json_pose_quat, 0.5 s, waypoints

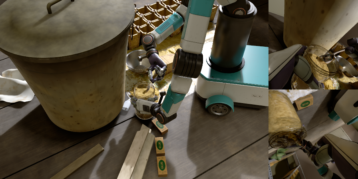R 343 242 254, 13 99 4, -85 13 -51, 0, tips 16 41 121, 23 54 121, 6 54 122, -8 29 64, -17 31 56. L 387 254 134, 15 -88 -44, -98 -19 6, 93, tips 11 11 120, 22 -113 114, 3 -106 122, -13 -105 119, -28 -97 101. Camera 182 1193 1204, 18 -67 -72, -98 -22 -4
{"right": {"position": [0.343, 0.242, 0.254], "rotation": [0.649, -0.580, 0.379, 0.315], "gripper": 0.000, "thumb": [0.016, 0.041, 0.121], "index": [0.023, 0.054, 0.121], "middle": [0.006, 0.054, 0.122], "ring": [-0.008, 0.029, 0.064], "little": [-0.017, 0.031, 0.056]}, "left": {"position": [0.387, 0.254, 0.134], "rotation": [0.355, 0.666, -0.527, 0.391], "gripper": 0.093, "thumb": [0.011, 0.011, 0.120], "index": [0.022, -0.113, 0.114], "middle": [0.003, -0.106, 0.122], "ring": [-0.013, -0.105, 0.119], "little": [-0.028, -0.097, 0.101]}}

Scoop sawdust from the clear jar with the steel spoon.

{"right": {"position": [0.353, 0.242, 0.259], "rotation": [0.630, -0.527, 0.443, 0.360], "thumb": [0.018, 0.053, 0.116], "index": [0.022, 0.047, 0.119], "middle": [0.006, 0.050, 0.121], "ring": [-0.008, 0.029, 0.063], "little": [-0.016, 0.031, 0.057]}, "left": {"position": [0.387, 0.255, 0.135], "rotation": [0.355, 0.666, -0.527, 0.392], "gripper": 0.092, "thumb": [0.012, 0.007, 0.120], "index": [0.022, -0.114, 0.114], "middle": [0.004, -0.098, 0.124], "ring": [-0.012, -0.104, 0.119]}}
